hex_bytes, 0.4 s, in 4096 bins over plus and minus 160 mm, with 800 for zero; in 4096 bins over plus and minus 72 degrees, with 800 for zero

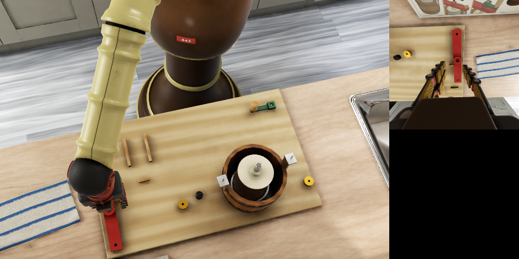R -170 1090 292, -2 100 8, -97 0 -25, 47. Base. Camera 2141, 3 91 41, 100 -4 0

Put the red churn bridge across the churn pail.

7FF8B19788027FC803A51800800800
